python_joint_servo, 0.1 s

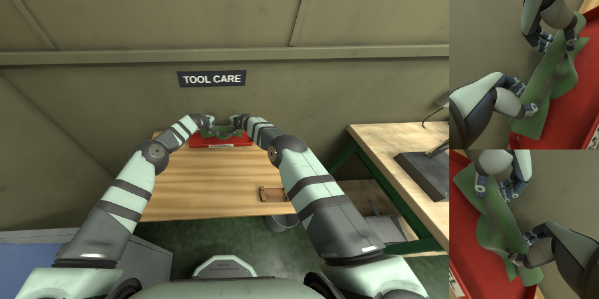R joints 96 -9 9 36 2 -11 -15, 759 -63 54, 22 -1 -98, 93 31 21, 25, tips 17 18 105, 18 58 106, 3 53 106, -11 49 102. L joints 91 -2 47 32 23 -5 -51, 758 56 57, 22 0 -98, -93 30 -21, 26, tips 17 -19 105, 17 -60 106, 3 -56 106, -10 -53 103. Torso joints 797. Base. Camera 139 -3 625, 64 -2 -77, -3 -100 0
right.servo_j([1.674, -0.155, 0.157, 0.620, 0.037, -0.192, -0.262])
right.gripper.move(0.025)
right.move_thumb(0.017, 0.018, 0.105)
right.move_index(0.018, 0.058, 0.106)
right.move_middle(0.003, 0.053, 0.106)
right.move_ring(-0.011, 0.049, 0.102)
left.servo_j([1.593, -0.038, 0.820, 0.553, 0.397, -0.094, -0.886])
left.gripper.move(0.026)
left.move_thumb(0.017, -0.019, 0.105)
left.move_index(0.017, -0.060, 0.106)
left.move_middle(0.003, -0.056, 0.106)
left.move_ring(-0.010, -0.053, 0.103)
torso.move(0.797)
base.move(0.000, 0.000, 0.000)

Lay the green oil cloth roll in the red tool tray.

right.servo_j([1.656, -0.155, 0.161, 0.607, 0.038, -0.251, -0.256])
right.gripper.move(0.010)
right.move_thumb(0.014, 0.043, 0.097)
right.move_index(0.017, 0.042, 0.101)
right.move_middle(0.003, 0.045, 0.102)
right.move_ring(-0.010, 0.046, 0.101)
left.servo_j([1.573, -0.056, 0.810, 0.518, 0.427, -0.151, -0.879])
left.gripper.move(0.012)
left.move_thumb(0.015, -0.044, 0.097)
left.move_index(0.017, -0.045, 0.102)
left.move_middle(0.004, -0.047, 0.102)
left.move_ring(-0.010, -0.049, 0.101)
